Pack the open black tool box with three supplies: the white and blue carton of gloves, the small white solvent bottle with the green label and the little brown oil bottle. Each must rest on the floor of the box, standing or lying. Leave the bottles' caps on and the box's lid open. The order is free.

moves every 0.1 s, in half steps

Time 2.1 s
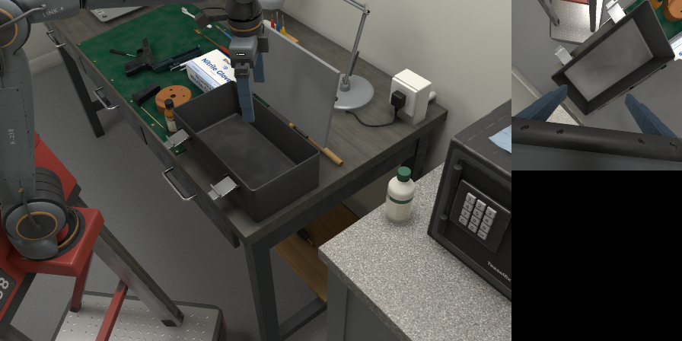C546 R484673475501600500517500599128e388588434

hold
R491506513500504500500
R474514536500508500500
R458522560500512500500
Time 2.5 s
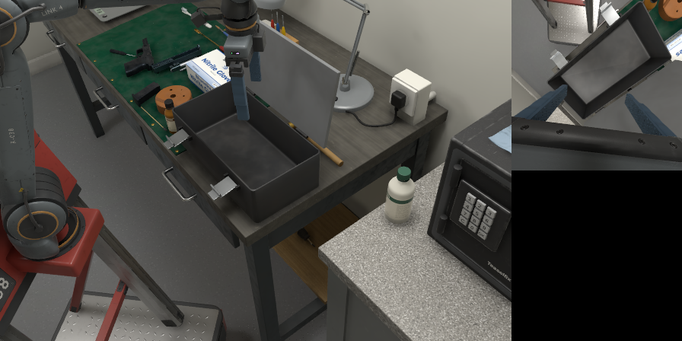C546 R481675480501600500521500598128e387588434

R446528575500516500500
R439532584500518500500
R437532588500518500500
R437532588500518500500
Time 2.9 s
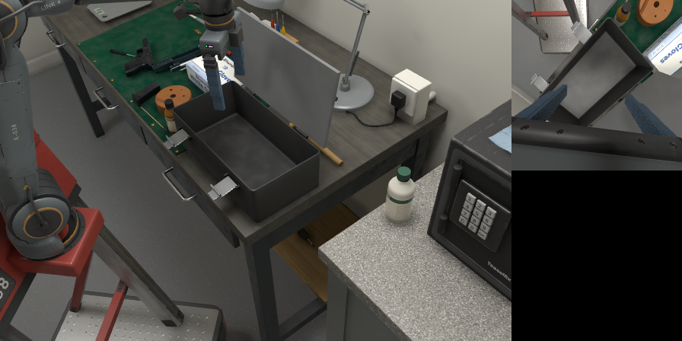C546 R468682498501600499534500594128e384588437

R437532588502518500500
R437534586502518502500
R437534586502518502500
R437534588502518500500
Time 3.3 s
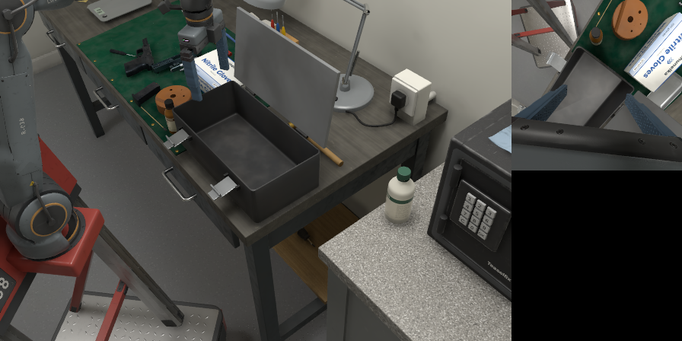C546 R454689517501600499547500588128e384589443

R437532588502518500500
R443534591502518502500
R448534593502518500500
R458538596502520500500
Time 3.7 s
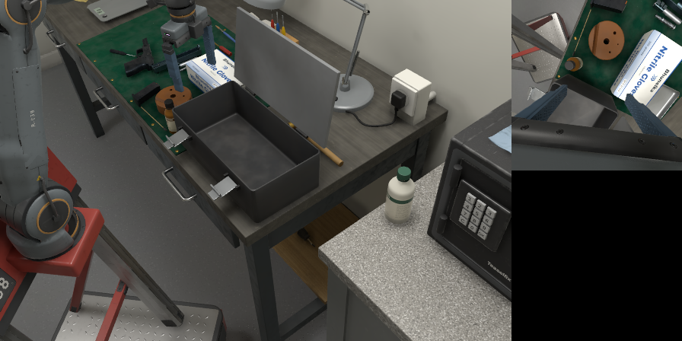C546 R442696537501600499559500581128e385591453

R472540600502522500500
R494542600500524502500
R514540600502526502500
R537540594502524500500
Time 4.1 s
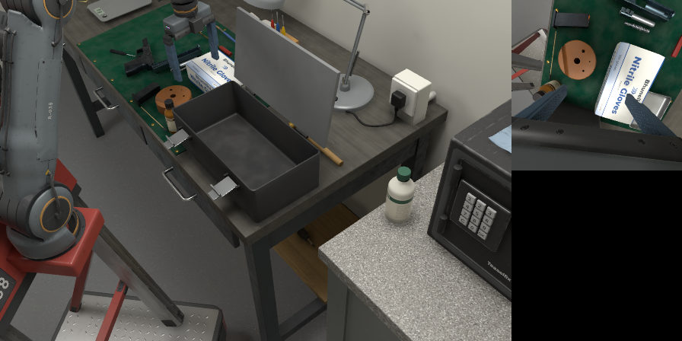C546 R442705558500600499573501569128e391599470

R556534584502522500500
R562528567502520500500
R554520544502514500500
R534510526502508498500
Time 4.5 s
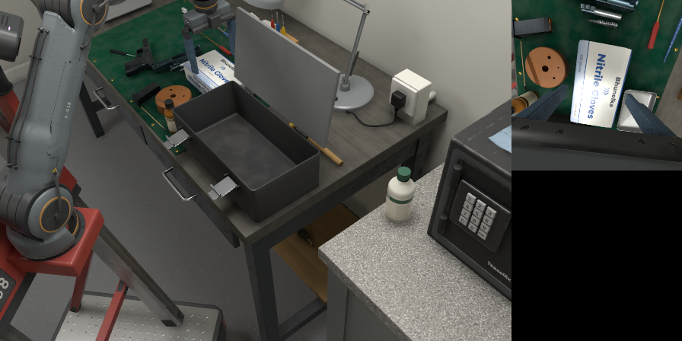C546 R453711571499600499581501559128e400611484

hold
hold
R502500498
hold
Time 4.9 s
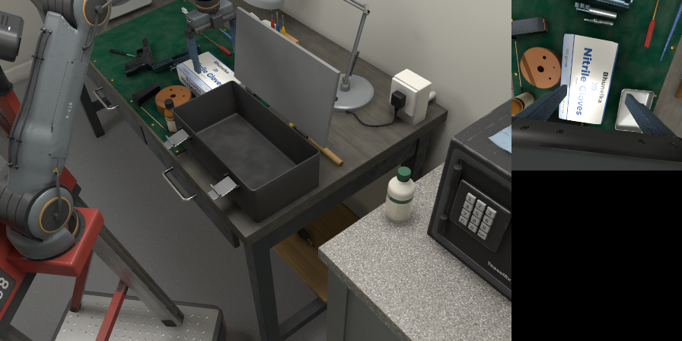C546 R454711572500600500581500558128e401613485

hold
R490504497
R482508494500502500500
R475510491
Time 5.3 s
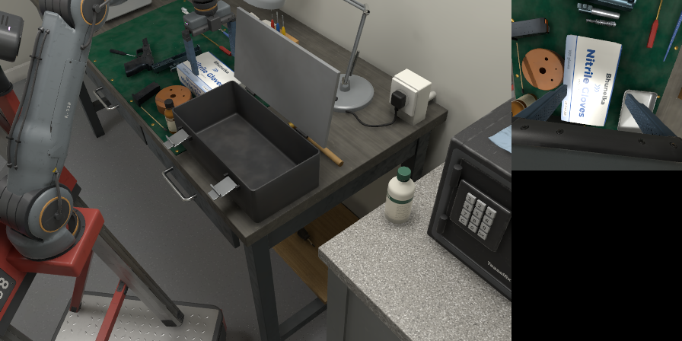C546 R452712571500600500582500558128e400612484

R475512491500502500500
R475512491500502500500
R481514492500502500500
R488520495
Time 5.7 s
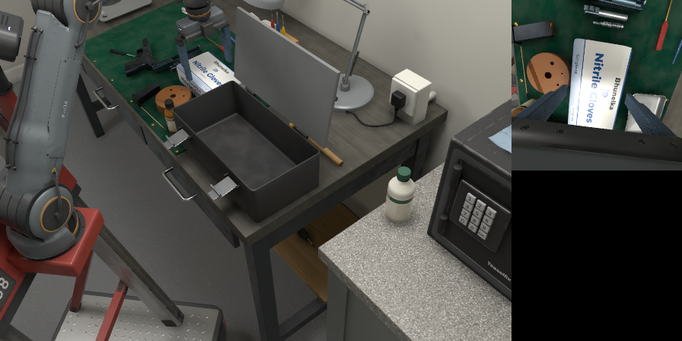C546 R447715569500600500582500557128e398609483

R494530499
R498532500
R500528498
R502528500
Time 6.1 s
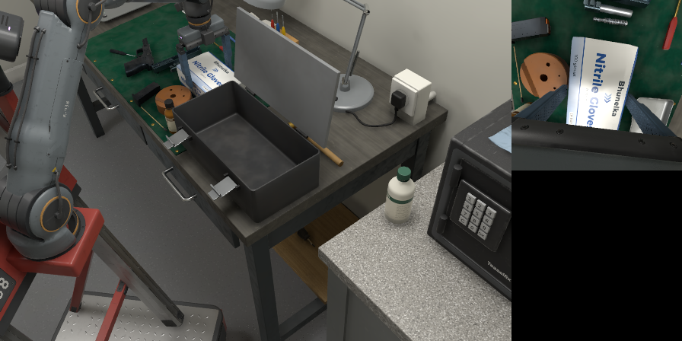C546 R446722569500600500583500557128e398611484

R500528500
R500518500
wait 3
R500500500500500500496
hold
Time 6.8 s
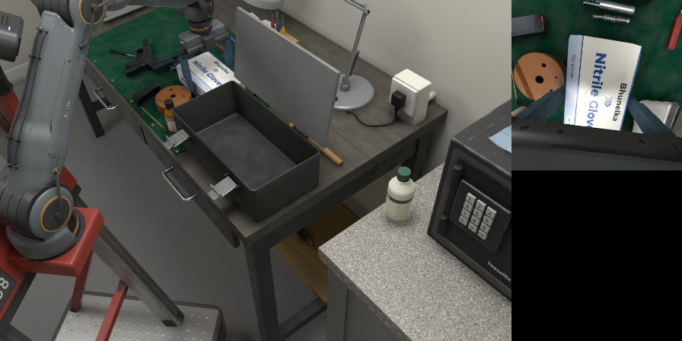C546 R447725569500600500583500557128e399612485

hold
hold
R498498498500500500496
hold
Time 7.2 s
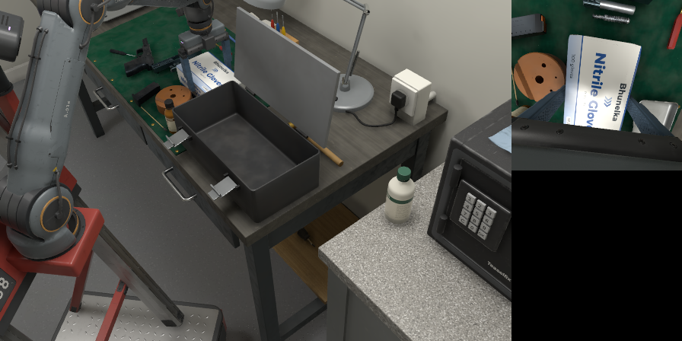C546 R446725569500600500582500557122e399612485

R500500500500500500496
R500500500
hold
R500500500500500500496
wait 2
R500474500500500502506
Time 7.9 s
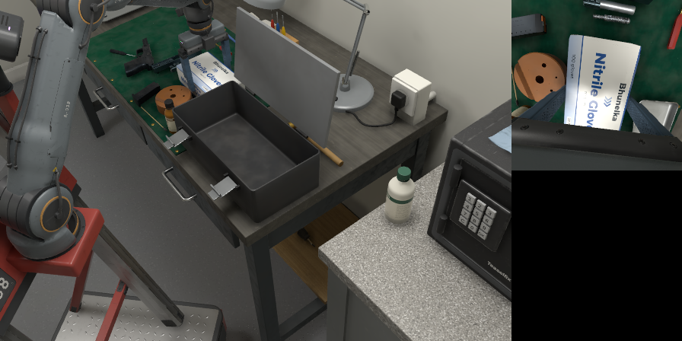C546 R446725569500600500583500557120e399612485

R498444500
R492416495
R481404488
R464406474
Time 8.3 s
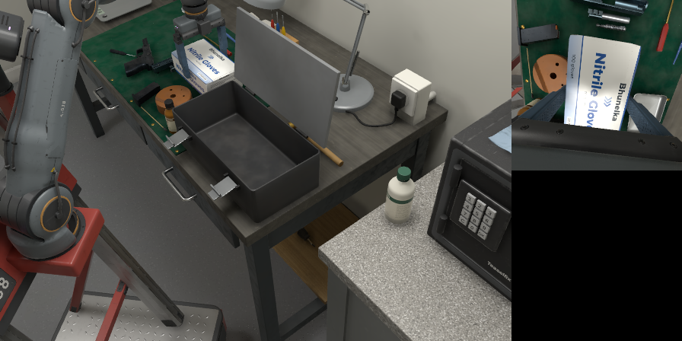C546 R444710568500600500583500556120e396607480

R449414465
R449420453
R457422443
R483432428
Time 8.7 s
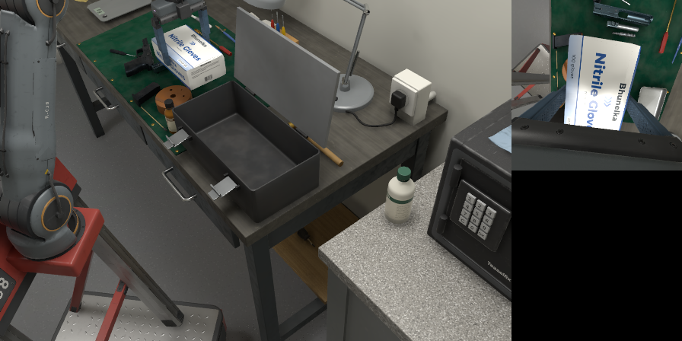C546 R434692558500600500582500557120e387597467

R507444414
R528460406
R540470408
R549480409
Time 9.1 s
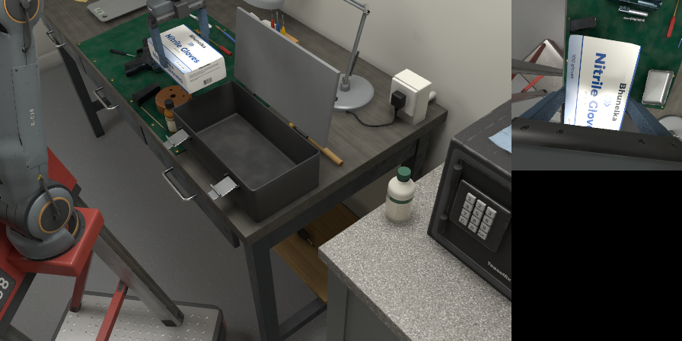C546 R439683539499600501582500557120e383591452

R555484409
R559486410498498498500
R559488412
R559490412
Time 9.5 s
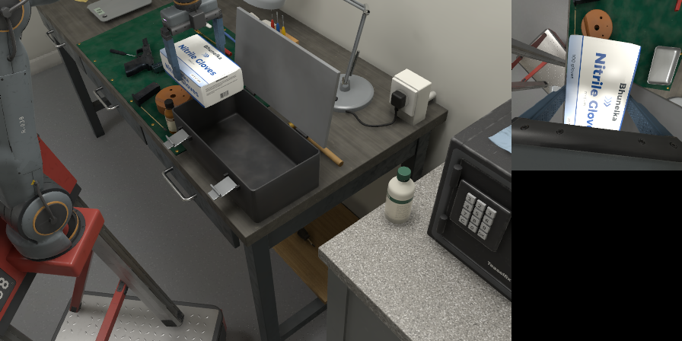C546 R451681520500600500582500557120e382588443

R559494414500500500500
R554510419
R547526430
R531538455
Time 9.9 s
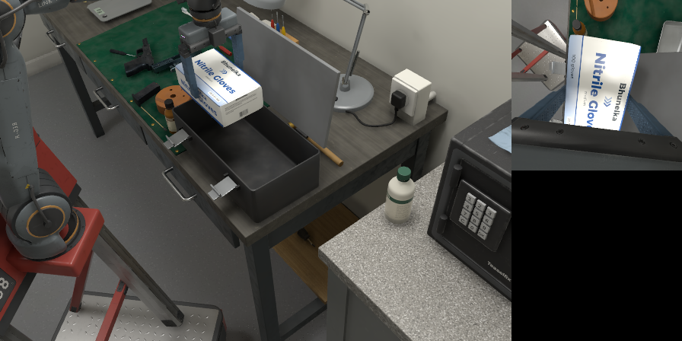C546 R461682504500600501582500557120e383588438

R514540479
R504526496
hold
R498498500
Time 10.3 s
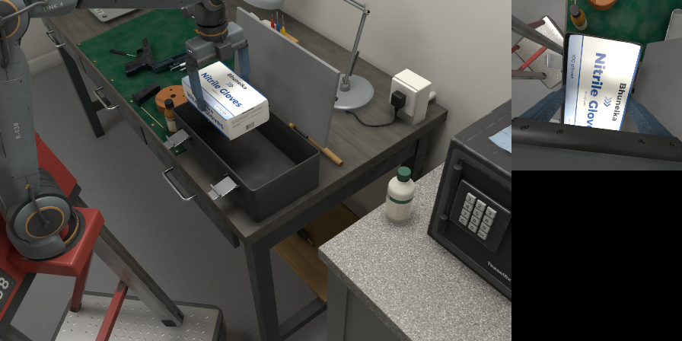C546 R464689500500600500582500557120e384588439

hold
R500500500
R500520500
R500544500
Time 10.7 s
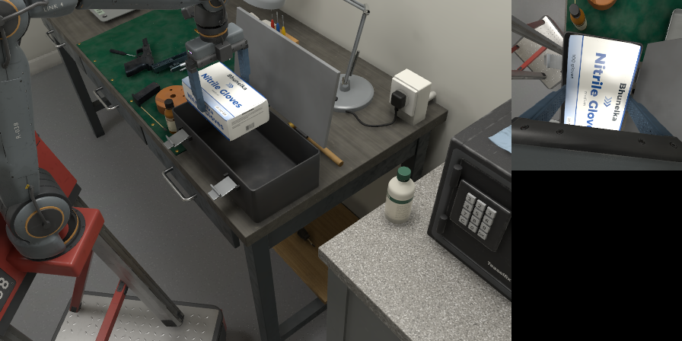C546 R464690500500600500582500557120e385588439

R500566500
R500580500
R500588500
R498588500
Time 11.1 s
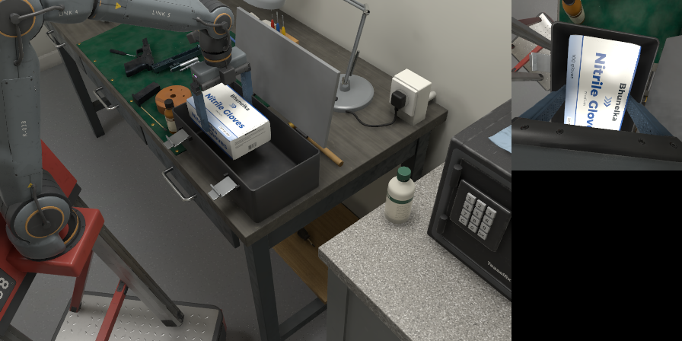C546 R464708500500600500582500557120e390590443

R498574498
R500560498
R500542500
R498528500
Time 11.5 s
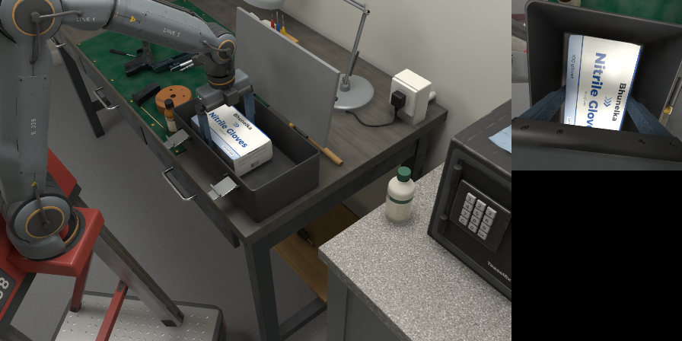C546 R464722500500600500582500557120e395592447

R498512500
R500502500
hold
hold
R500500500
